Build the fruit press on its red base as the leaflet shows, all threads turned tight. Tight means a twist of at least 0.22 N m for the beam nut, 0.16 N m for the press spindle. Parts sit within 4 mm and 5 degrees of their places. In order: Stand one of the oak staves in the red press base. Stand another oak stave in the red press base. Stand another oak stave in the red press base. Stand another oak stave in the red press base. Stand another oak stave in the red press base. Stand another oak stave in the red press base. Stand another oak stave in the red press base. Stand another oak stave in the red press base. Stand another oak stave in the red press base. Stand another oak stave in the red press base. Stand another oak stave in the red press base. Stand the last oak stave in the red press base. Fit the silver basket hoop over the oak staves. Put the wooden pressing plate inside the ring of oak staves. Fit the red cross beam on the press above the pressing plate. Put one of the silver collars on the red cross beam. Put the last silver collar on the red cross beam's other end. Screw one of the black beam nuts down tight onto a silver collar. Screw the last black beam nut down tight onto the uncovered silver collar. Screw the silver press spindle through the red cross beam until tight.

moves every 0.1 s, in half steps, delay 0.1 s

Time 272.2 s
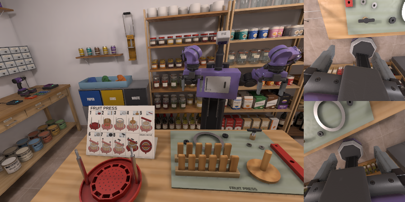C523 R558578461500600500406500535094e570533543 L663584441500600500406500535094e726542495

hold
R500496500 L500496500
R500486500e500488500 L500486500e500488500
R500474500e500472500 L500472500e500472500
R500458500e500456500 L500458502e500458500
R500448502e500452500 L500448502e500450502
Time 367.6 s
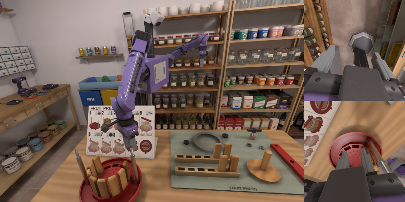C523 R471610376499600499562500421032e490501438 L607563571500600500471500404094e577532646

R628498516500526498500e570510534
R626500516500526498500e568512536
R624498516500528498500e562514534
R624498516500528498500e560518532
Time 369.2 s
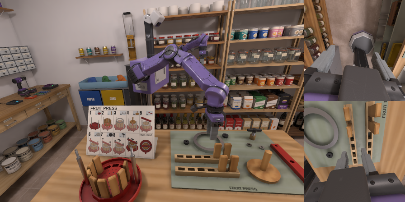C523 R566611389499600500495500400035e530523457 L607563572500600500471500404094e577532646

R530544502
R510522500
hold
hold
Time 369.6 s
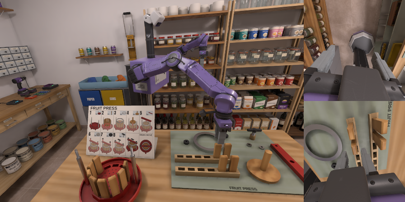C523 R574618390499600500489500401035e532530454 L607563571500600500471500404094e577532646

hold
R500518500500500498500
R498538500
R498552500
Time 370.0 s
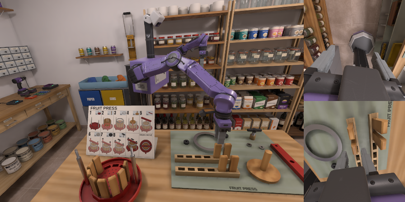C523 R574619390500600500489500401035e532531454 L607563572500600500471500404094e577532646

R498550498e508532496
R500536500
R500520500
hold
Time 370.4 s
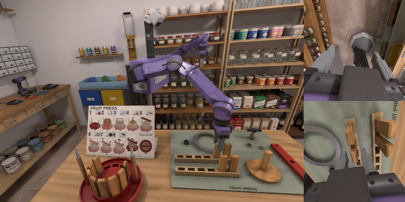C523 R574628390500600500489500401035e533536453 L607563571500600500471500404094e577532646

hold
hold
R500500500500500500465
hold
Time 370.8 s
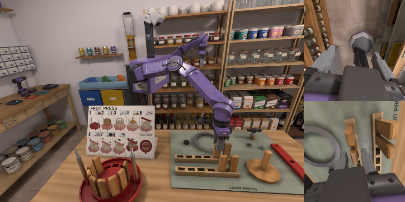C523 R574629390500600500489500401033e533536453 L607563571500600500471500404094e577532646

hold
hold
R500484500
R500458500
R482434498500498500500
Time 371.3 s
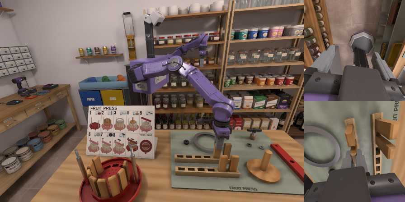C523 R574628390500600500489500401013e533536453 L607563571500600500471500404094e577532646

R450428498500492500500
R416434494500486500500
R394448492500484502500e474430518
R382462490500484502500e472438512
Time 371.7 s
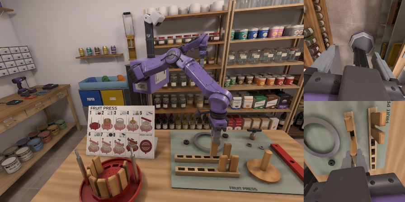C523 R567616389501600500493500400013e530524456 L607563572500600500471500404094e577532646

R380468490502486502500e468444508
R380470490502486502500e464446500
R380470490500486502500e460450496
R378470490500484502500e458454494
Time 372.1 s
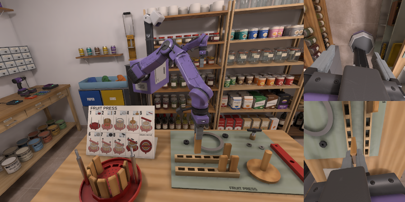C523 R545609387501600500503500400013e524513457 L607563571500600500471500404094e577532646

R378470490500484500500e456458492
R378472492500484500500
R378472490500486502500
R380472490500486502500
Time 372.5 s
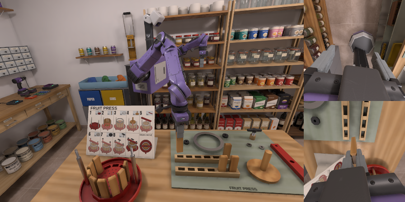C523 R522604385501600500513499401013e516504456 L607563571500600500471500404094e577532646

R380470490502486502500e452472486
R380470490500486502500e452474486
R380470490500486502500e450476486
R380470490500484502500e444478484
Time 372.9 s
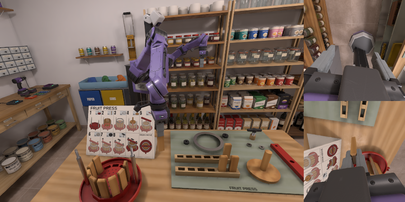C523 R500598383501600500522500403013e506498454 L607563571500600500471500404094e577532646

R380472492500484500500e444482484
R380472490500486500500
R382470490500486502500
R382470490500486502500
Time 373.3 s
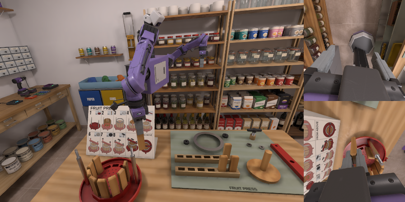C523 R478593381501600500532500405013e495494450 L607563571500600500471500404094e577532646

R382470490500486502500
R380472490500486500500e442498482
R380472490500486502500e458508476
R390480490500486502500e466512474
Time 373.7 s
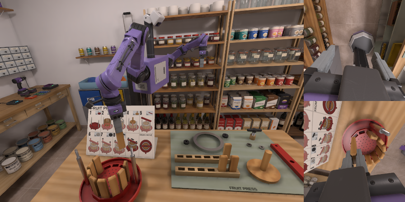C523 R455587379501600500541500409013e483493447 L607563571500600500471500404094e577532646

R410494492498488502500e476518472
R438504494e488518474
Re500512484
R492502500500498500500
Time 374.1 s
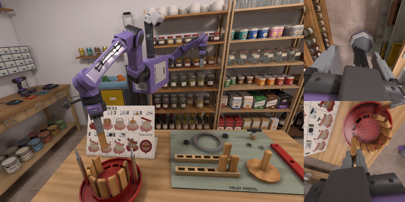C523 R438586377500600500548500412013e478495442 L607563571500600500471500404094e577532646

hold
hold
R500498500
R500514498
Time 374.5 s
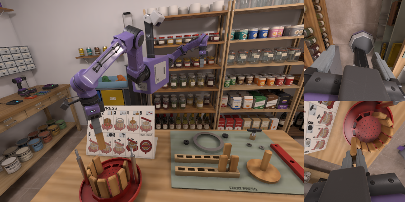C523 R437586377500600500548500413013e478496441 L607563571500600500471500404094e577532646

R500540498500502502500
R500574498
R498600498e494536460
R500610500e490540458
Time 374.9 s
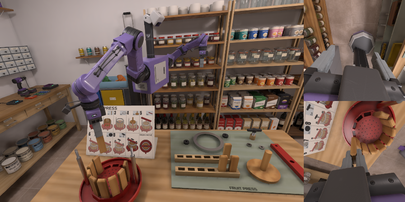C523 R436592377500600500548500412013e477498439 L607563572500600500471500404094e577532646

R498604500e488540460
R500584500
R500562502
R500546502
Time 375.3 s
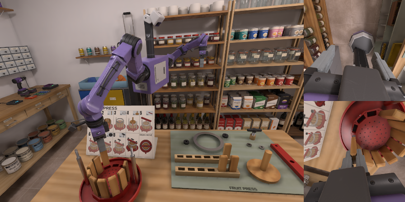C523 R436612377500600501548501412013e475505431 L607563571500600500471500404094e577532646

R500542502
R500534500
hold
hold
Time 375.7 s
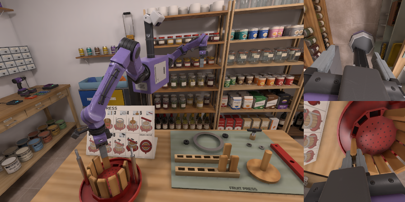C523 R436620377499600500548500412013e473509428 L607563572500600500471500404094e577532646

R500500500
hold
hold
R500500500500500500516
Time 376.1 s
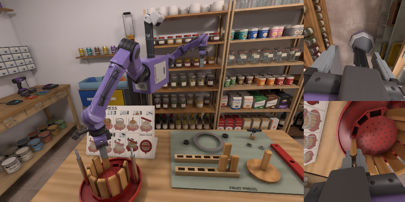C523 R436621377499600500548500412013e473510428 L607563572500600500471500404094e577532646

hold
hold
hold
R500486500
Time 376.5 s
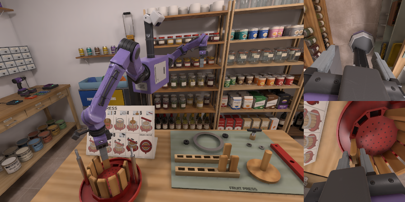C523 R436621377499600500548500412029e473510428 L607563571500600500471500404094e577532646

R500462500
R500436500e516472524
R500414502e520464532
R500402502e520462536
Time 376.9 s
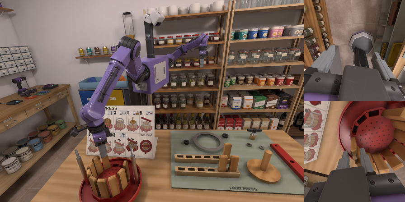C523 R436615377499600500548500412029e474507430 L607563571500600500471500404094e577532646

R502398500e516462538
R500406500e512468534
R500418500e510474530
R498442500
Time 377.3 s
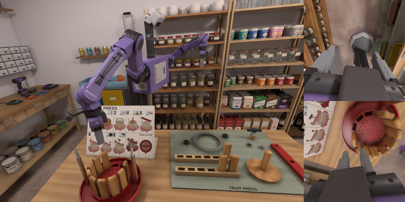C523 R437596377499600499548500412029e477499437 L607563572500600500471500404094e577532646

R500470500
hold
hold
hold
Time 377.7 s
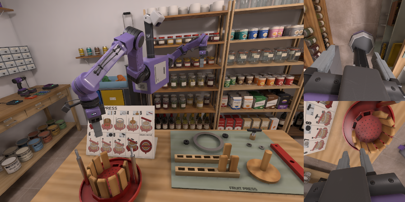C523 R436589377499600500548500412029e478497440 L607563572500600500471500404094e577532646

hold
L516502472
L532504442e528458454
L546506412e542444426
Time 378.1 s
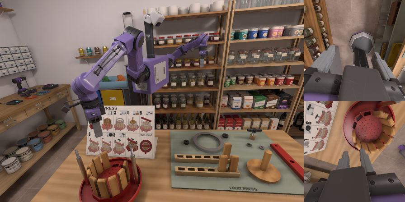C523 R436589377499600500548500412029e478497440 L608563570500600500471500404094e578531645

L552508398e544448414
L554508394e542454406
L554508394e540462400
L554508396e538472396
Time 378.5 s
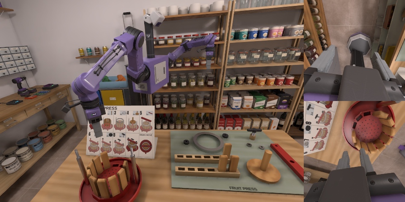C523 R436589377499600500548500412029e478497440 L617564553499600501471501404094e586520630

L554508396e534482396
L550508404
L544506414
L528504446
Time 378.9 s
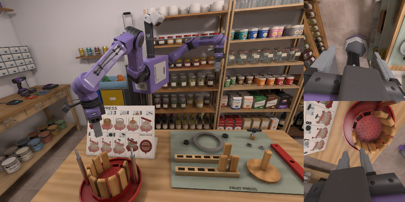C523 R436589377499600500548500412029e478497440 L627566534499600501471501404094e593516610

L512502476
hold
hold
hold
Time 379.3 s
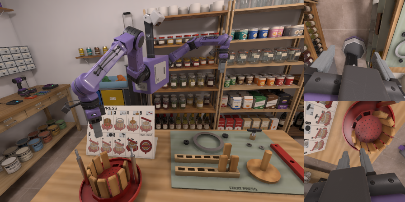C523 R436589377499600500548500412029e478497440 L631566527499600500471500404094e594516603

B499500501
B494500510
B486500526
R498498504 B476499544
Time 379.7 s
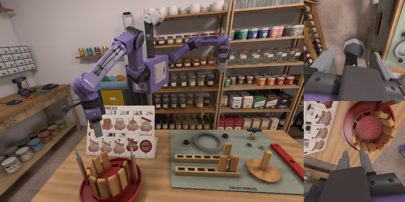C523 R437589377499600500548500413029e478497440 L631567529500600500472500404094e593516604

R498494508 L494496512 B468498558
R498494508 B464498565
B464498563
R500502498500498500500 B467498556
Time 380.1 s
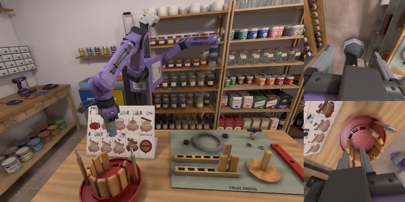C523 R454589377499600500561500421029e484497446 L620566558500600500487500401094e572516626

B474499545
R502504494 B484499528
L506502494 B496500512
R502500498500502500500 B510500508
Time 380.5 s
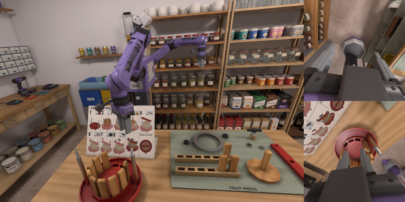C523 R467589379500600500572500431029e488497452 L607566581500600500501500400094e550516642

B526500516
R510502498 B540501529
B551501538
B556502541
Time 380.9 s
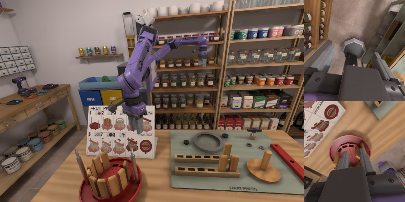C523 R483589377501600500575499434029e502497451 L614565585500600500506500400094e555516644

B557502541
B552502538
B542501530
B527501520
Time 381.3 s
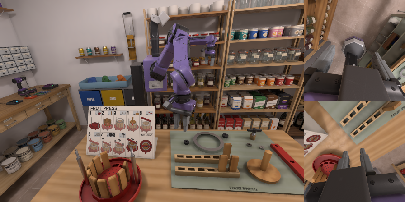C523 R531589378499600500582500443029e538497453 L636567600499600500517500402094e568516650

B512500507
R486498498 B508500491
B514500474
R494502496 L498498494 B525499457
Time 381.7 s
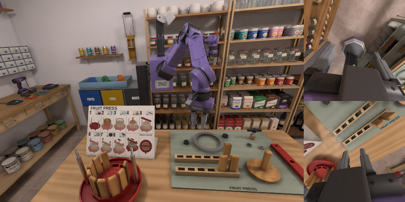C523 R542589379499600499584500446029e549497454 L641566604500600500520500402094e573516652

B534498444
R512504496 L518508492 B539498436
B540498435
L496498498500502500500 B538498437
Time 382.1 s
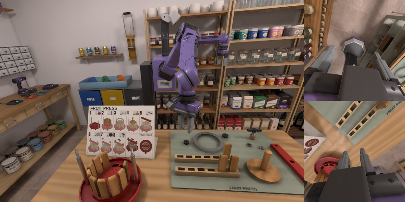C523 R528589373500600499575500433029e546497446 L661566580500600500505500400094e600516639

L490494502500502498500 B533498445
B525499459
R500500502 B515499477
L500500506
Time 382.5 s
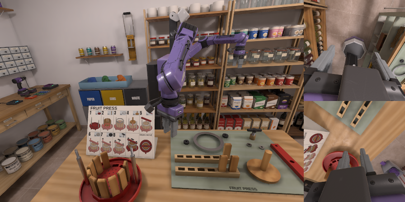C523 R512589370500600500563500422029e542497440 L677566552500600500488500401094e627516620

R502496506 L496498510
hold
hold
hold
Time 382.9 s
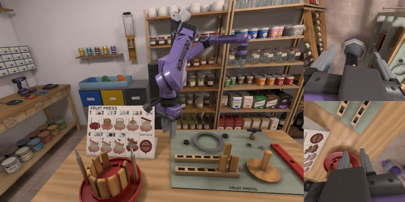C523 R512589370500600499562500421029e542497439 L678566551500600500487500401094e629516619

hold
hold
hold
hold
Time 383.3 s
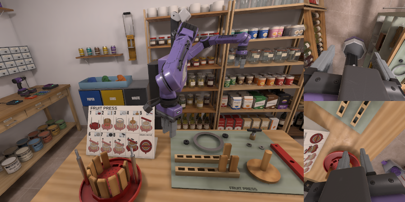C523 R512589370500600500562500421029e542497439 L678566551500600500487500401094e629516619

hold
hold
R530514498500510500500
R560528498500522500503
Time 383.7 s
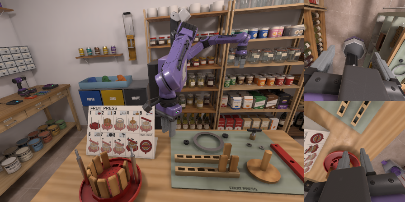C523 R512589370500600500562500421029e542497439 L678566551500600500487500401094e629516619

R586538500500532500500
R598542500500536500500e558522500
R602546498500538500500e562528500
R602548498500538500500e560530500
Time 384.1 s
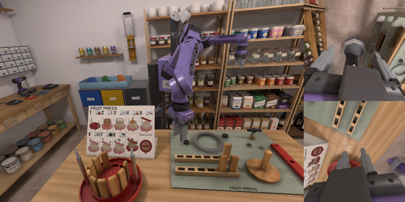C523 R525595370499600500547500412032e550499439 L678566551500600500487500401094e629516619

R602546498500538498500e554530502
R602546498500538498503e552532502
R602546500500536498500e552536502
R602546498500536500500
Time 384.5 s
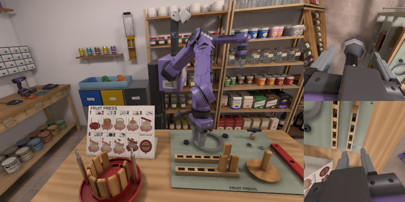C523 R544604370499600500523500403033e561505440 L678566551500600500487500401094e629516619

R602548498500538500500
R600548498500536498500
R582546500500530498500
R560540500498522498500
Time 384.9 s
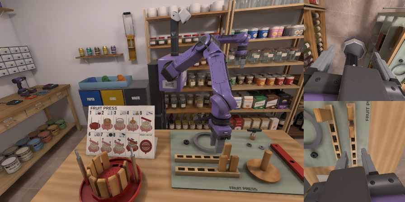C523 R564613370499600501499501400035e570513440 L678566551500600500487500401094e629515619

R532526500498514498500
hold
R502500500
R500498500500500500500
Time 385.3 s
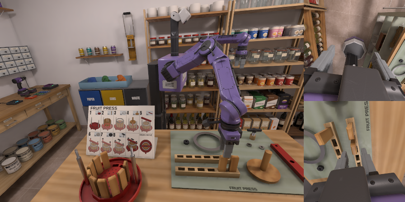C523 R572619370500600500489500401035e573517440 L678566551500600500487500401094e629515619

hold
hold
R500518500500498500500e506514496
R500538502e508526490
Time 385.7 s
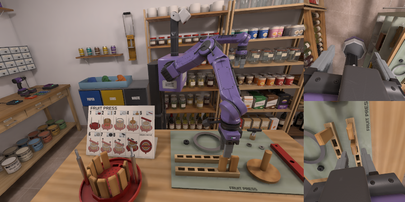C523 R572619370500600500489500401035e573517440 L678566551500600500487500401094e629515619

R500552502
R500550500
R500534500
R498518500
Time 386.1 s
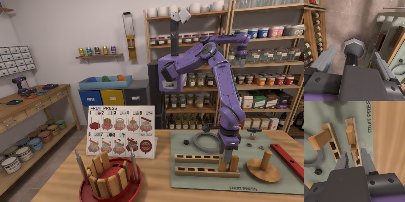C523 R572627370500600500489500401035e574522438 L678566551500600500487500401094e629516619

hold
hold
R500500502
R500500500500500500465
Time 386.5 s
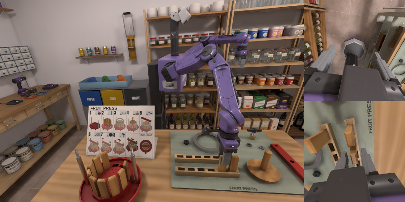C523 R572629370500600500489500401035e574523437 L678566551500600500487500401094e629516619

hold
R500500500
hold
R500484500
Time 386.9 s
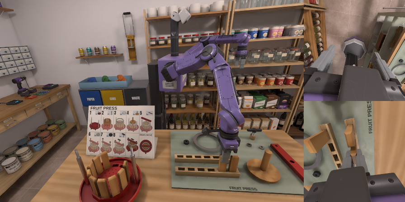C523 R572629370500600500489500401013e574523437 L678566551500600500487500401094e629516619

R500458500
R482434502
R450426506500498500500e484452518
R418434508
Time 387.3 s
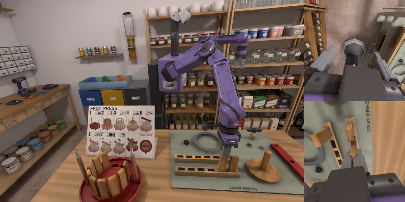C523 R570621370500600500490500401013e573519439 L678566551500600500487500401094e629516619

R396446508502498502500
R386460508502498502500
R382466508e456468492
R380470510500496500500e456472492
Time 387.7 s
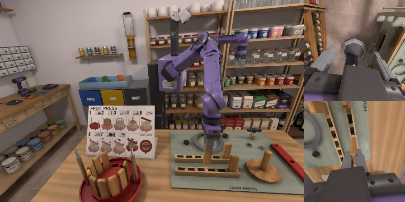C523 R551611371500600500491500400013e567510440 L678566551500600500487500401094e629516619

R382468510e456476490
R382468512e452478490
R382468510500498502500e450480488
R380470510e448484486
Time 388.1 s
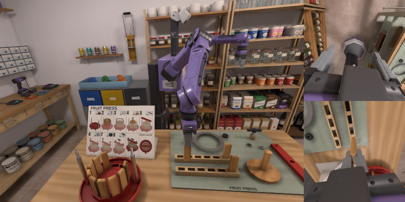C523 R529605373501600500493500400013e558505438 L678566551500600500487500401094e629516619

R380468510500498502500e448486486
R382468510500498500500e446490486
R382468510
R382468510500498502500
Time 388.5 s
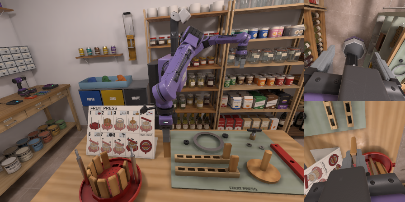C523 R506599374500600500494500400013e548502435 L678566551500600500487500401094e629516619

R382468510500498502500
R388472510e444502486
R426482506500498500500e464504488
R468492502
